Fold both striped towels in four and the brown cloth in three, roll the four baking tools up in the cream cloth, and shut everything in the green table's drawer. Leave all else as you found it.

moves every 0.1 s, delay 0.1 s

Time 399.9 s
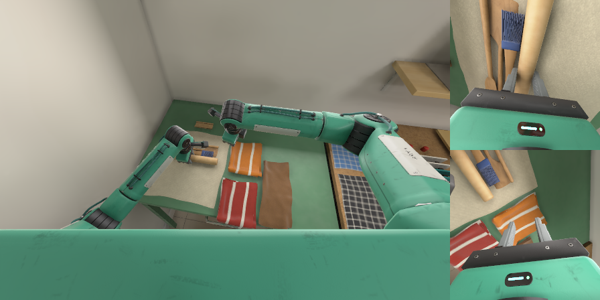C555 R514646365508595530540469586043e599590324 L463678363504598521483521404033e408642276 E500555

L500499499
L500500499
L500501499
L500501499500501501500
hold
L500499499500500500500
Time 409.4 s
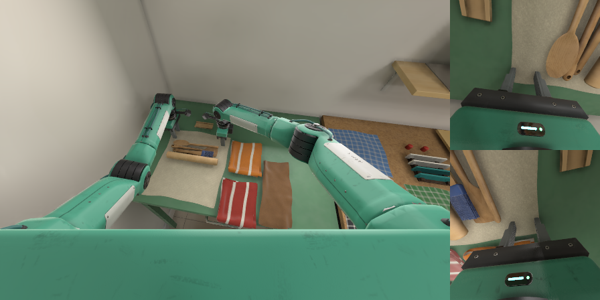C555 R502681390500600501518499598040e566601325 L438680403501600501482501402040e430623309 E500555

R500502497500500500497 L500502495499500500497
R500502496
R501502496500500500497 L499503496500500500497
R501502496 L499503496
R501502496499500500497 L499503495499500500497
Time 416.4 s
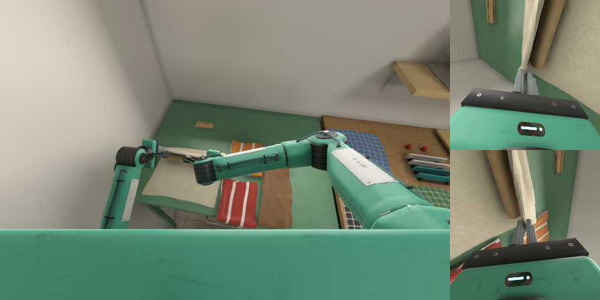C555 R495666351513573567513432572007e578607322 L431665364512573567486568428006e415652237 E500555

R499503487506500499500 L499503487507500499500
R499504488506500499500 L499503488507500499500
R498504487506500499500 L498504488506500499500
R498504487506500499500 L498504487506500499500
R498504488505500499500 L498504487506500499500e502498480
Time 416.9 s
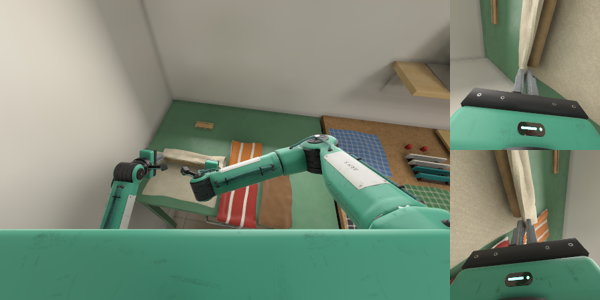C555 R494668345514566574512425565007e574609321 L430668358513566574488576436006e414651226 E500555

R499504489505500499500 L499503489505500499500e502498483
R500503490504500499500 L499502491504500499500e501498487
R500502492503500499500 L499501493
R500501494 L500502494502500500500
R500500497501500500500
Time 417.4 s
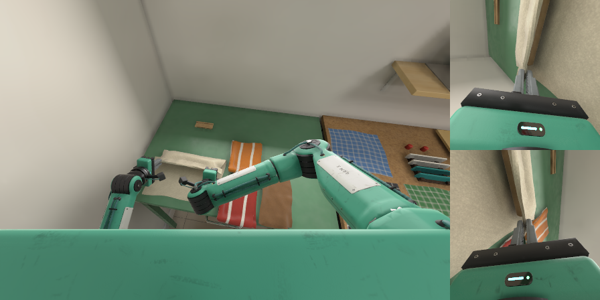C555 R493670340515559579510419558007e570612319 L429669353514559579489581442006e415650217 E500555

L501500498
hold
hold
hold
hold
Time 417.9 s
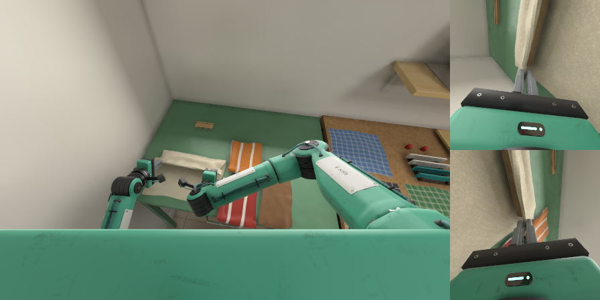C555 R492670339515559580510419558007e570612319 L429670353514558580489581443006e415650216 E500555

hold
hold
hold
hold
hold
R501500498
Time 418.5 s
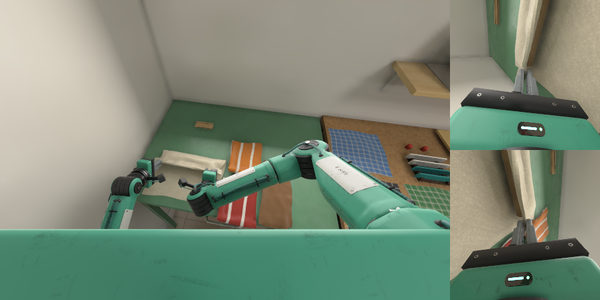C555 R492670339515559580510419558007e570612319 L429670353514558580489581443006e415650216 E500555

L500499497
R500501497501500500500 L500500496
R500501495 L500501495501500499500
R500502494501500500500 L500502494
R500502494501500500500 L499502494502500500500
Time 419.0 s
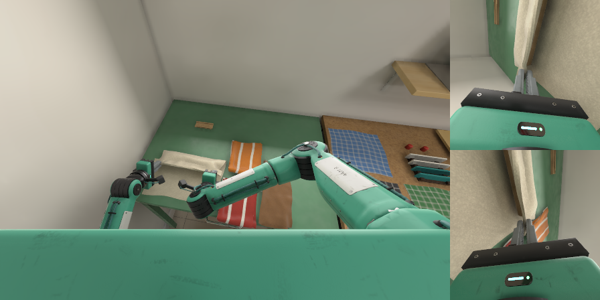C555 R492671338515558580510418557007e570613319 L429671351515558580490582443006e414649215 E500555

R500502495 L499501495502500500500
R500501496501500500500 L500501495
R500501497 L500500496
R500501497501500501500 L501500497
hold
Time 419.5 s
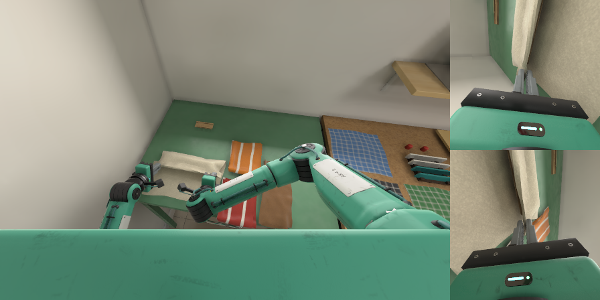C555 R492672336515556581511417555007e569615318 L428672349515556581490583445006e414648211 E500555

L501499498
hold
hold
hold
R501499499500500500515 L501499499501500500516
hold
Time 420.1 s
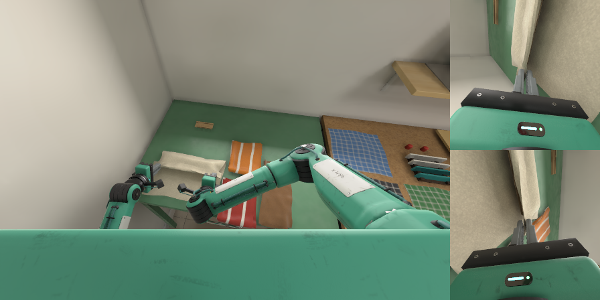C555 R492672336515556581511417555008e569615317 L428672349515556581490583445006e414648211 E500555

hold
hold
hold
hold
hold
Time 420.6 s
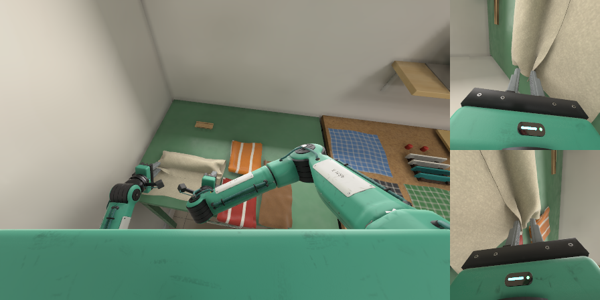C555 R492672336515556581511417555022e569615318 L428672349515556582490583445022e414648211 E500555

R500497495 L500497496499500500500
R500494490 L499494491
R498491485499499500500 L497491485499500500500
R497489483498499500500 L497489482497500500500e497495488
R497486486494500501500 L499485486493501501500e497498499
R496483493490501502500 L502483492489501502500e496503513
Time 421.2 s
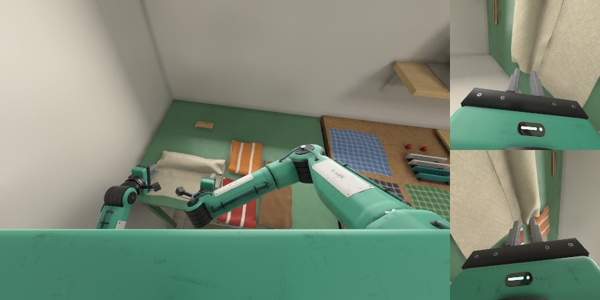C555 R491669330514558580510419558022e568615317 L427668343515559579490581442022e412646207 E500555

R495483501486501502500 L505482499487500503500
R494486505486500502500e506490507 L507485503486500503500
R497490504491500502500 L505490502490500502500
R500496501497500501500 L503496500
hold
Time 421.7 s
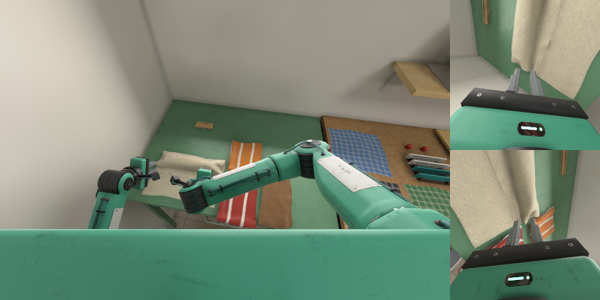C555 R488662331513574566513432572022e570612319 L429662342513574566487567427022e410649217 E500555

hold
R497495504494500501540 L506495502494500501540
R493492509487500503540 L510492506487500503540
R493493512484500504540 L512492508485500504540
R493496512484500503540 L512496508484500503540
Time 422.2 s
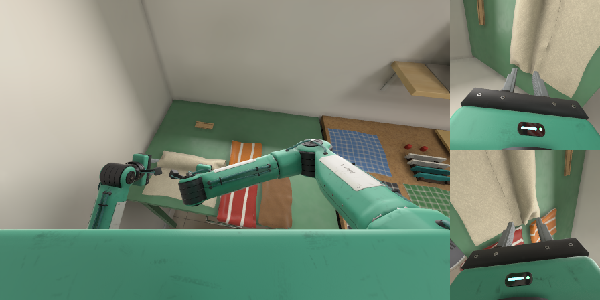C555 R486660333511581557515442580062e572611320 L431660344511582557485558420056e410650230 E500555

R493498513484500503540 L513498509485500503540
R493499516484500504520 L513499512485500503526e510501549
R495501519485500504500 L514501515485500503500
R495502520485500503500 L516501517486500502500
R495503519486500502500 L515502516488500502500
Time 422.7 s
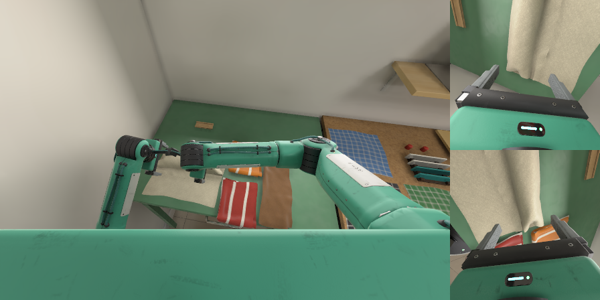C555 R482660342506595531517468593109e572609321 L438660351506594532483533407110e414650255 E500555

R495503517489500502500 L513502514489501502500
R497503513492500502500 L509502510492501502500
R498502508494500502500 L507501507495500501500
R500500504 L505501503
L502499500499500500500
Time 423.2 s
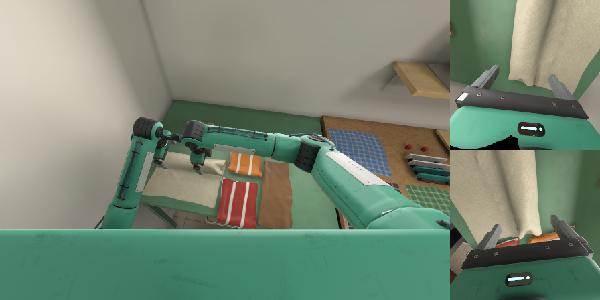C555 R480662349503599514518485597109e570609321 L443661357504598517482518403110e418648266 E500555

hold
hold
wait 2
L501500500
hold
hold
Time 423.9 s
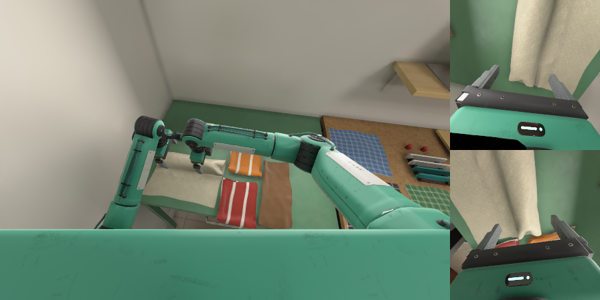C555 R480662349503599514518486597109e570609321 L443662357504599517482517403110e418648267 E500555

hold
R500502500500500500492 L501502500500500500492
R500505500499500500500 L501505501
R501508501498500500500 L501508501499500501500
R502511502498500501500 L501510502498500501500
R502514502497500501500 L501513503498500501500
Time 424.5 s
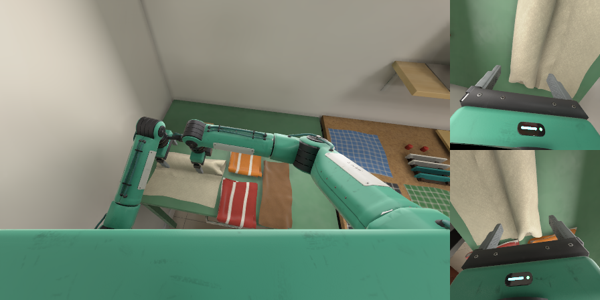C555 R480665350503599512518488598101e570610320 L444665358503599515482516403102e418648267 E500555

R502516503497500501500 L502515503497500501500
R500516502497500501500 L502516502497500501500
R501516501 L501515501496500501500e506500504
R501515500498500500500 L500514500496500501500
R501512500 L501512500497500501500
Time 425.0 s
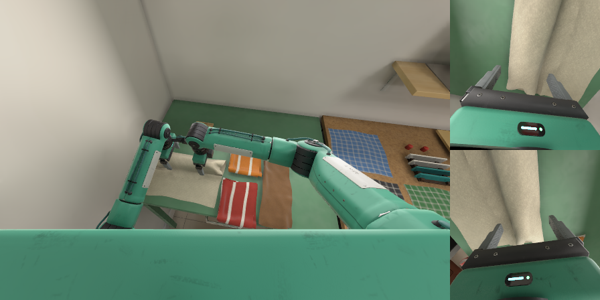C555 R480673352501600507518492598101e569612319 L444673359502600510482510402102e420648268 E500555

R501509500499500501500 L501509500498500500500
R501506500499500501500 L501506500498500500500
hold
R500500499e499497502 L501500499
hold
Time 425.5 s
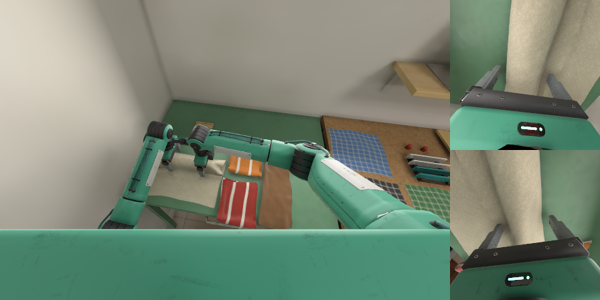C555 R481678352501600505518495598101e568614318 L444677360501600505481505402102e421648270 E500555

hold
R501499499500500500497 L500499499500500500497
hold
R501499499500500500497 L501499499500500500497
hold
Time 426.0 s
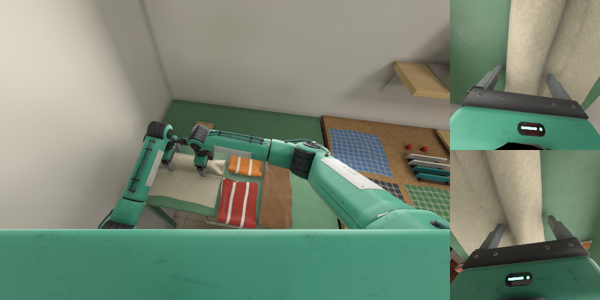C555 R481678352501600505518495598098e568613318 L444677360501600505481505402099e420648270 E500555

R500499499500500500497 L501499499500500500497
hold
R501499499500500500497 L500499499501500500497
hold
R501499499500500500497 L501499499500500500497
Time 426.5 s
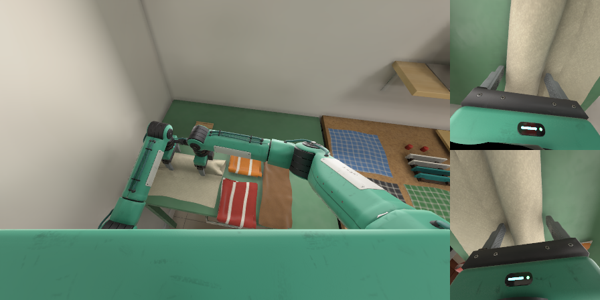C555 R481678352501600505518495598089e568613318 L444677360501600505481506402090e420648269 E500555

hold
R500499499501500500497 L501499499500500501497
hold
R501499499500500500497 L500498499500500500497
hold
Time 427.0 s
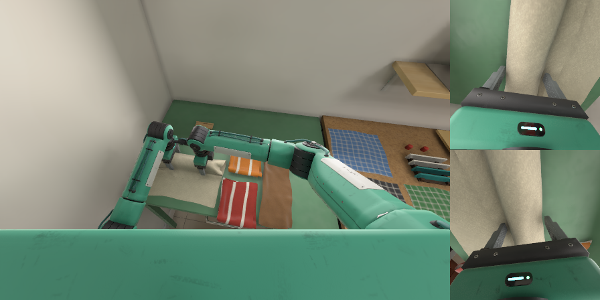C555 R480678352501600506518494598080e568613318 L444677360501600505481505402081e420648269 E500555

R501499500500500500497 L501499500500500500497
hold
R500499499500500501497 L501499499500500500497
hold
R501499499500500500497 L501499499500500500497
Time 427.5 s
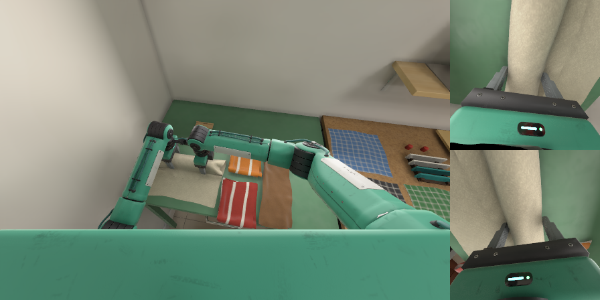C555 R480678352501600505518495598074e568613318 L444677360501600505481505402075e420648270 E500555

hold
R501499499500500500497 L500499499500500500497
hold
R500499499500500500497 L501499499500500500497
L501499499
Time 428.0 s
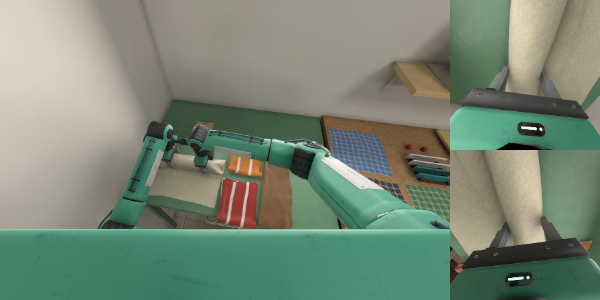C555 R481678352501600505518495598068e568613318 L444677360501600505481505402069e420648270 E500555

R501499499500500500497 L501499499501500500497
hold
R501499499501500500497 L500499499500500500497
hold
R501499499500500500497 L501499499500500500497
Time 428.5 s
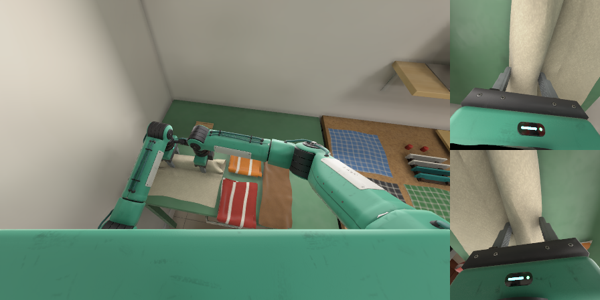C555 R481678352501600505518495598060e568613318 L444677360501600506481506402060e420648269 E500555

hold
L501499499500500501497
hold
hold
hold
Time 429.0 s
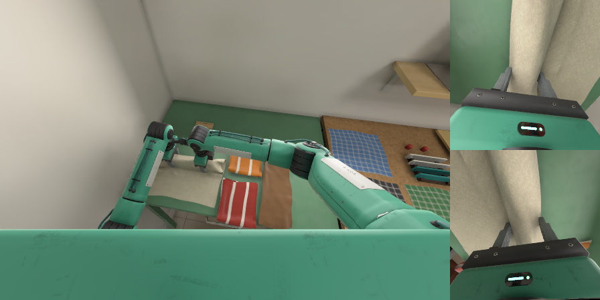C555 R481678352501600506518494598059e568613318 L444677360501600506481506402057e420648270 E500555

hold
hold
hold
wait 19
R501499502500500500497 L501498502500499500497
R501498504 L501497504
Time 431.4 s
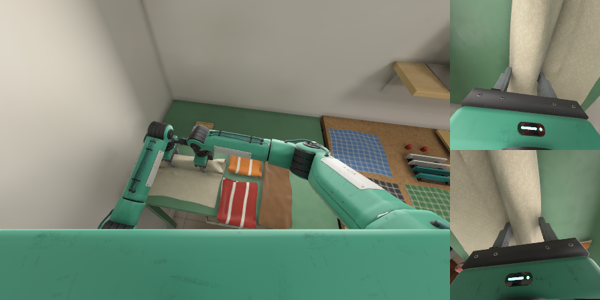C555 R481678352501600506518494598059e568613318 L444677360501600506481506402057e420648270 E500555

R502497507499500501497 L502496507500500500497
R503497510499500501497 L503496510499500499497
R504498514500500500497 L503498514499500500497
R503499516 L503499515500500500500
R503500517500500500497 L503499516500500500497
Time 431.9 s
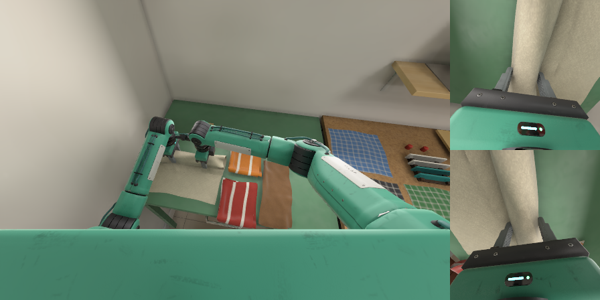C555 R482677358501600505518495598056e567612319 L445676366501600505482505402054e422646274 E500555

R504499516 L504499516500500500500
R504500516500501501497 L504501516500500500497
R504499517 L503500516
R504499517500500500497 L503500516500500501497
R504499516 L504500516
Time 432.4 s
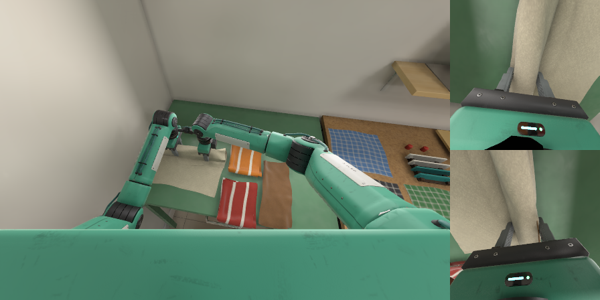C555 R483677367500600505519495598051e565610321 L446676374502600505482505402049e424643282 E500555

R504499517501500500497 L504501516500500500497
R504499516 L503501516e509494514
R504500513 L503502513501500500497
R503501512 L502503511
R502501509 L501504508500499501497
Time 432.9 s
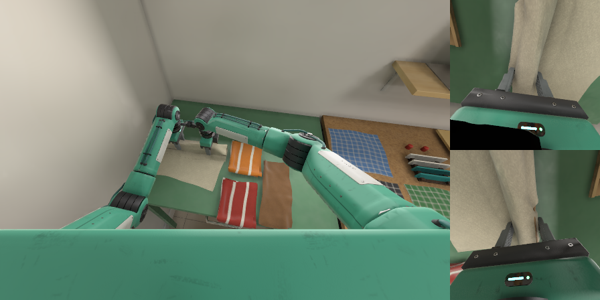C555 R485677375501600505519495598052e562607322 L448676383502600506481506402047e427640289 E500555

R502501506 L501504506
L500504503499500501497
R501500501500499500497
L500504499499500500497
hold
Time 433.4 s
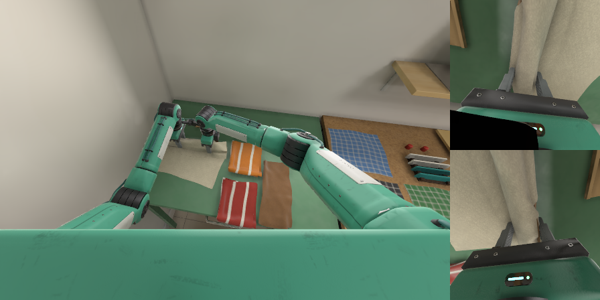C555 R485678378500600504519496598051e560607322 L449676385501600505482506402044e428638292 E500555

hold
hold
hold
hold
R500500500
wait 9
R500500500501500500500
hold
L499504499500499501497
hold
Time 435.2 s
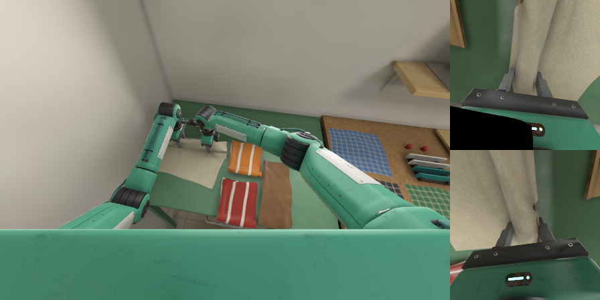C555 R485678378500600504519496598051e560607323 L449676385502600505482506402044e428638292 E500555

hold
L500504499499500500500
hold
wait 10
R500500499501500500534 L499503499499500500531
L499501499
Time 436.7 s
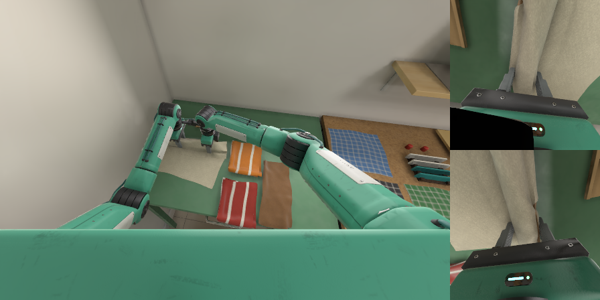C555 R485678378500600504519496598051e560607322 L449676385501600506482506402044e428638292 E500555

L500500499
L500498498
hold
hold
hold
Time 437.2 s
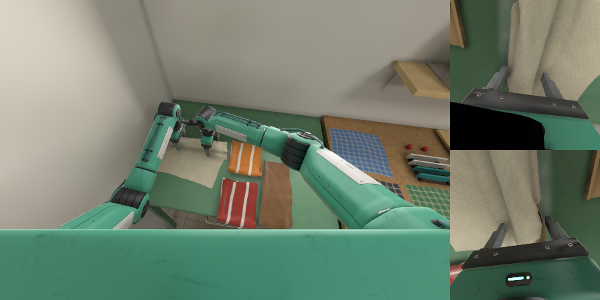C555 R485678377500600505519495598085e561607322 L448676385502600505482505402075e428638292 E500555

hold
hold
R500496500 L501497500
R500493500499500500500 L501494500
R501490501498499500500 L501491501500500501500
R501488502498499500500 L501489501499500501500
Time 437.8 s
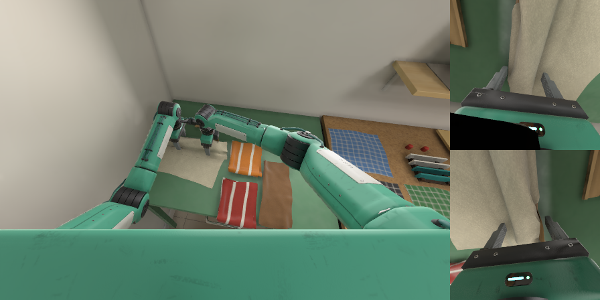C555 R485676378501600504519496598085e561606322 L449675385501600505482505402075e428638292 E500555

R502485503498500501500 L502486502
R502483503497500501500 L502484503499500500500
R502481503497500500500e497488506 L501483503498500501500
R501481503497500500500e495487506 L501484503
R501484502497500501500 L501485502
